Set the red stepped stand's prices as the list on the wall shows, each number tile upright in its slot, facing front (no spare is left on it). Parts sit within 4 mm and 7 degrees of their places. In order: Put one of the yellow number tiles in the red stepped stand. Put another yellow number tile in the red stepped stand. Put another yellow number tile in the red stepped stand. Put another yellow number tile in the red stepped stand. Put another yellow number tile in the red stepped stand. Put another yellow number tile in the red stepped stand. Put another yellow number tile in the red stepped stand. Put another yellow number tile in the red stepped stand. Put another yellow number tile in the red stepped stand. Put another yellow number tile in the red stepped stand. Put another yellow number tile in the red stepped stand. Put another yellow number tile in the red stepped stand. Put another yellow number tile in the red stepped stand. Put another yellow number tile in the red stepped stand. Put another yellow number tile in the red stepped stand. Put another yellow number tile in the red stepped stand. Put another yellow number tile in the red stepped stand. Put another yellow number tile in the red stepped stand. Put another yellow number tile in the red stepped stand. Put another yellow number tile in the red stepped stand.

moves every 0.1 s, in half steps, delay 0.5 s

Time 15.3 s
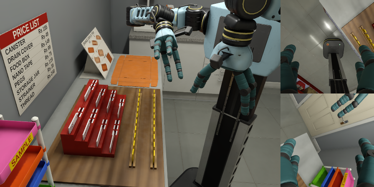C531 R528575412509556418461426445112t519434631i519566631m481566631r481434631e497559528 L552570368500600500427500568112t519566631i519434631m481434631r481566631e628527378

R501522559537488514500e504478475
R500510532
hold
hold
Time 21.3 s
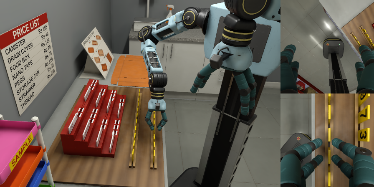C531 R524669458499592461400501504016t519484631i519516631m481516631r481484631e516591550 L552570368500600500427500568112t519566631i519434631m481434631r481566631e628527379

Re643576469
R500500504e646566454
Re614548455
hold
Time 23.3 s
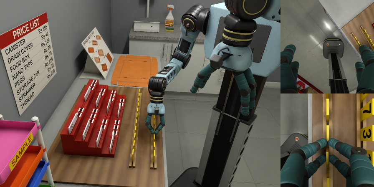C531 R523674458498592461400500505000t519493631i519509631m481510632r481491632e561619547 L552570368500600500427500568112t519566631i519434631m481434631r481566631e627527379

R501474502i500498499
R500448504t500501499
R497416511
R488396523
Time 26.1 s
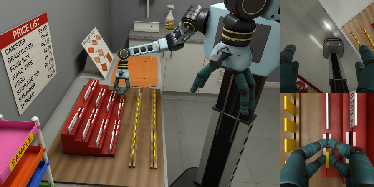C531 R479668532498592460400500505000t519494631i519507631m481509631r481491631e554601568 L552570368500600500427500568112t519566631i519434631m481434631r481566631e627527379

R504504500
R504512500
R504520500
R503524501
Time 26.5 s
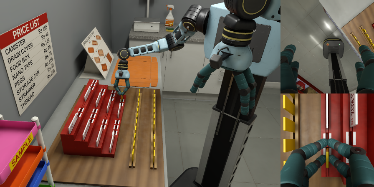C531 R479668532498592461400500505000t519494630i519507631m481509631r481491631e554601568 L552570368500600500427500568112t519566631i519434631m481434631r481566631e627527379

R503522501
R503514501
R502506499
hold
hold
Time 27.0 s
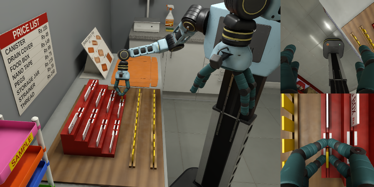C531 R479670532498592461400500505000t519494630i519507631m481509631r481491631e554602567 L552570368500600500427500568112t519566631i519434631m481434631r481566631e627527379

R503502501t500501499
Rt500498500i500500499m500498499r500502499
Rt500493500i500505500m500503500r500496500
R503496501t500490500i500509500m500507500r500493500
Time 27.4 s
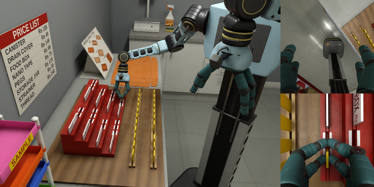C531 R479673532498592461400500505000t519494630i519507631m481509631r481491631e554603567 L552570368500600500427500568112t519566631i519434631m481434631r481566631e627527379

R504476500t500492501i500508501m500507500r500493500
R504450500
R506420494
R511402487m500501500
R531414460
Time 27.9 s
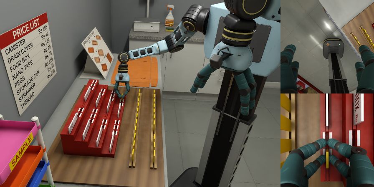C531 R479673532498592461400500505003t519490630i519509630m481510631r481490631e553603566 L552570368500600500427500568112t519566631i519434631m481434631r481566631e627527379

R550444433
R564480414
R572508403
R575522399
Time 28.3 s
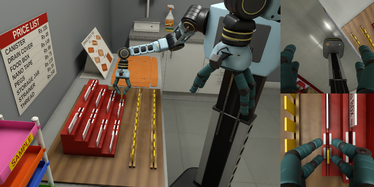C531 R479665532498592461400500505015t519484631i519516631m481516631r481484631e555601568 L552570368500600500427500568112t519566631i519434631m481434631r481566631e627527379

R575530399
R571536401
R565540411
R548546434
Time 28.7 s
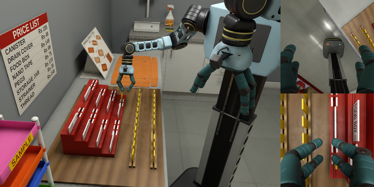C531 R487657521498592461400500505016t519484631i519516631m481516631r481484631e559600570 L552570368500600500427500568112t519566631i519434631m481434631r481566631e627527379

R532546462
R515534482
hold
R503506501
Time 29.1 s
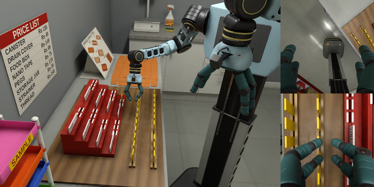C531 R498662505498592461400500505016t519484631i519516631m481516631r481484631e564603567 L552570368500600500427500568112t519566631i519434631m481434631r481566631e627527379

hold
hold
R503500501
R502510499t500506500i500495500m500495500r500505500
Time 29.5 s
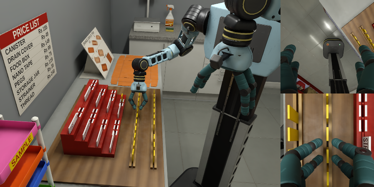C531 R503669498498592461400500505016t519484631i519516631m481516631r481484631e565606564 L552570368500600500427500568112t519566631i519434631m481434631r481566631e627527379

R502526499
R500532500t500506500i500495500
R501526502t500506500i500495500m500495500r500505500
R501514502500502500500t500506500i500495500m500495500r500505500
Ri500495500m500495500
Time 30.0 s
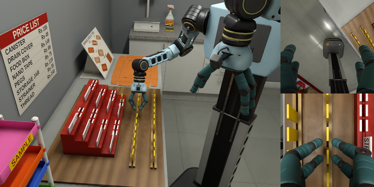C531 R503670498498592461400500505016t519484631i519516631m481516631r481484631e566607564 L552570368500600500427500568112t519566631i519434631m481434631r481566631e627527379

Ri500495500m500498500r500502500
Rt500508495i500488494m500488494r500512494
Rt500512493i500483490m500483491r500518491
Rt500512493i500482489m500481490r500519490
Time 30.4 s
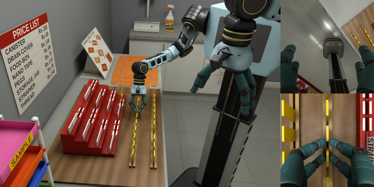C531 R503674498498592461400500505004t519491632i519511631m481511631r481489631e565608563 L552570368500600500427500568112t519566631i519434631m481434631r481566631e627527379

Rt500522485i500468475m500467476r500533476
R503498501t500529478i500459463m500459463r500541463
R503484501
R503460501t500528479r500541464
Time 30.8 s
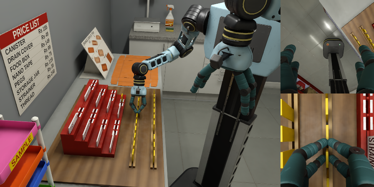C531 R503675498498592461400500506000t519495631i519507632m481509631r481491631e565608563 L553570368500600500427500568112t519566631i519434631m481434631r481566631e627527379

R489436513m500460464r500540464
R465416536
R441414558
R421418576t500525482i500462467m500462468r500538468
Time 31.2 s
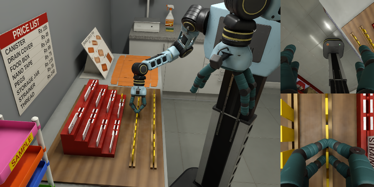C531 R503675498498592461400500506000t519497629i519506630m481507630r481493630e565608563 L552570368500600500427500568112t519566631i519434631m481434631r481566631e627527379

R409432587t500520486i500469475m500467476r500533476
R403444593t500514491i500476484m500474484r500526484
R415484581t500508495i500485491m500482491r500518491
R439538559t500501498i500495496m500491496r500508496
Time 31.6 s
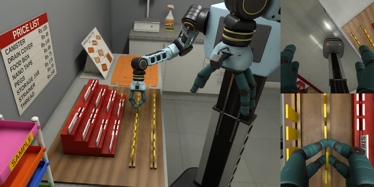C531 R501666500498592461400500506000t519497629i519506630m481507630r481493630e565606565 L552570368500600500427500568112t519566631i519434631m481434631r481566631e627527379

R467578535t500498500i500501499m500497499r500503499
R486586517t500498500i500502499
R498568505i500501500
Rt500505498i500492496m500488494r500512494
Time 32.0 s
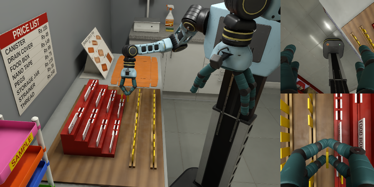C531 R487655513498592461400501506000t519496629i519506630m481507630r481493630e557602568 L552570368500600500427500568112t519566631i519434631m481434631r481566631e627527379

R503516501t500517490i500474483m500471481r500529481
Rt500526481i500463468m500459465r500541465
Rt500521485i500469475m500464472r500536472
Rt500514491i500477484m500471481r500529481
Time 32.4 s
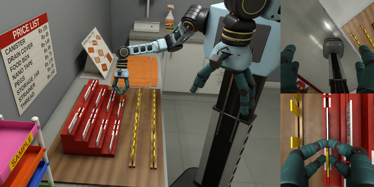C531 R478663521499592460400501506000t519494629i519508629m481509631r481491631e552603566 L552570368500600500427500568112t519566631i519434631m481434631r481566631e627527379

Rt500508495i500485491m500479488r500521488
R504500500t500502499i500494497m500488494r500513494
R503504501t500496502i500504501m500497499r500503499
R503508501t500496502i500505502m500497499
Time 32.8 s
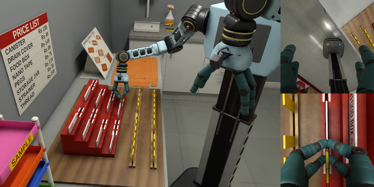C531 R478668521498592461400500506000t519496627i519506628m481507630r481493630e552604565 L552570368500600500427500568112t519566631i519434631m481434631r481566631e627527379

R503510501i500504501
R503512501t500504498i500493497m500488495r500512495
R503512501t500518490i500474484m500471482r500529482e496498500
R502514499t500528480i500462468m500459465r500541465
R503514498t500524483i500467472m500461467r500539467
R503512498t500518489i500474480m500467476r500533476
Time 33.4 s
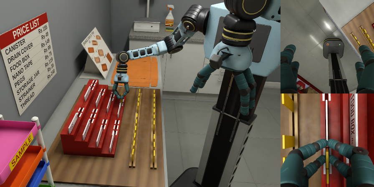C531 R478669521498592461400500506000t519492629i519508629m481509631r481491631e552604565 L552570368500600500427500568112t519566631i519434631m481434631r481566631e627527379

R503508501t500511494i500482488m500474484r500526484
Rt500505497i500490494m500482490r500517490
Rt500499500i500499499m500491496r500508496
Rt500495502i500505502m500497499r500503499
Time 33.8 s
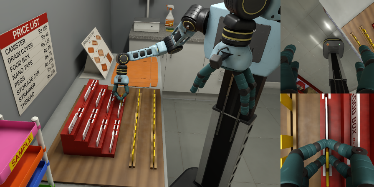C531 R478672521498592461400500506000t519496627i519505627m481507630r481493630e551604565 L552570368500600500427500568112t519566631i519434631m481434631r481566631e627527379

Ri500505502
hold
Rt500510495i500486493m500481490r500519490
Rt500523486i500469478m500466475r500535475
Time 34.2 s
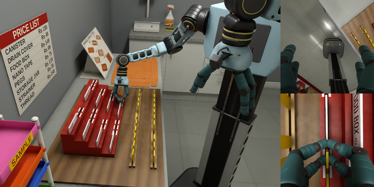C531 R478673521498592461400500506000t519495627i519505627m481507630r481492630e551604564 L552570368500600500427500568112t519566631i519434631m481434631r481566631e627527379

Rt500529480i500462467m500458463r500542463
Rt500521486i500470476m500463471r500537471
Rt500515491i500477484m500470479r500530479
Rt500509496i500485491m500477487r500523487
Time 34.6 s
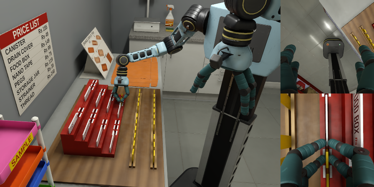C531 R478673521498592461400500506003t519490629i519510629m481509631r481491631e551604564 L552570368500600500427500568112t519566631i519434631m481434631r481566631e627527379

R503500501t500506497i500489493m500480489r500520489
Rt500497500i500499498m500490494r500510494
Rt500486503i500512503m500503499r500497499
Rt500482504i500518505m500508501r500492501
R502488499t500487503i500515504m500509501r500491501
R502466499t500495501i500508502m500508501
R504436500t500501501i500501501m500504501r500497501
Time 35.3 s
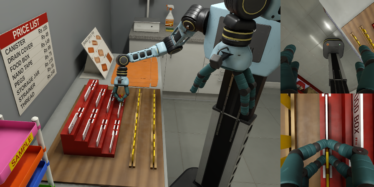C531 R478673521498592461400500506000t519495627i519506627m481508630r481492630e551604564 L552570368500600500427500568112t519566631i519434631m481434631r481566631e627527379

R508406502t500502500m500501500
R527398508t500502500i500498500m500499500
R557410516t500502500i500498500
R588442527t500502500i500498500
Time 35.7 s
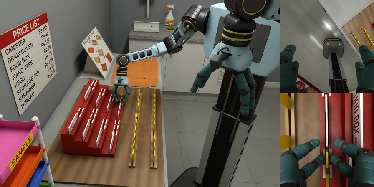C531 R478673521498592461400500506025t519478631i519520631m481515631r481485631e551604564 L552570368500600500427500568112t519566631i519434631m481434631r481566631e627527379

R612478534t500502500i500498500
R622504538e627500494
R627518539t500501500e640518464
R627524539t500501500i500499500e643528437
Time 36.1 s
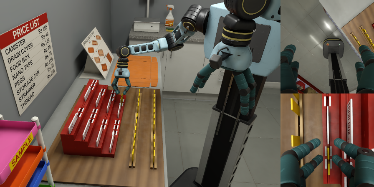C531 R481657522497592461400500506023t519481631i519519631m481517631r481484631e555600569 L552570368500600500427500568112t519566631i519434631m481434631r481566631e627527379

R629528538e641520424
R625534536502498499500t500501500i500499500e631516411
R619544533i500499500e614508409
R599552525e586502427
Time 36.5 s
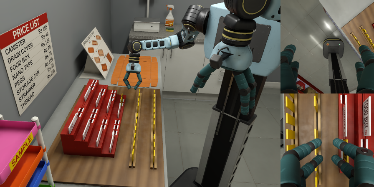C531 R497655527497592461400499506019t519482631i519518631m481516631r481484631e569599571 L552570368500600500427500568112t519566631i519434631m481434631r481566631e627527379

R564558517
R533552509
R512534505
hold
